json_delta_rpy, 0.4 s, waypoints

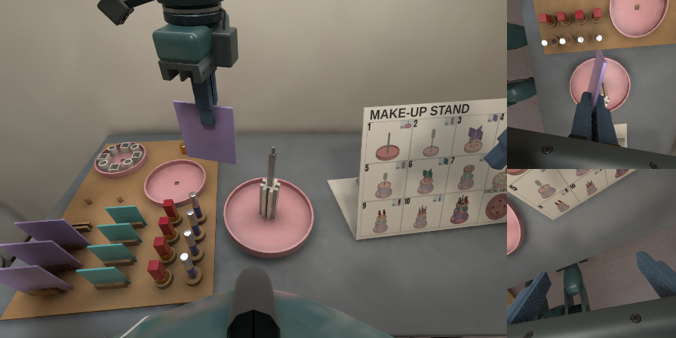R 302 -351 319, -1 -1 -100, -16 -99 1, 110. L 407 66 317, -1 0 -100, 97 -22 -1, 3. Base. Camera 111 0 497, 71 0 -70, 0 -100 0

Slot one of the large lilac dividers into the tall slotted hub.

{"right": {"position": {"x": 0.1, "y": -0.1, "z": 0.0}}, "left": {"position": {"x": 3.9, "y": -134.8, "z": 39.8}, "rotation": {"roll": -0.4, "pitch": -0.5, "yaw": -6.8}, "grip": 0.00}, "base": {"forward": 0.1, "left": 0.0, "turn_left": 0.0}}
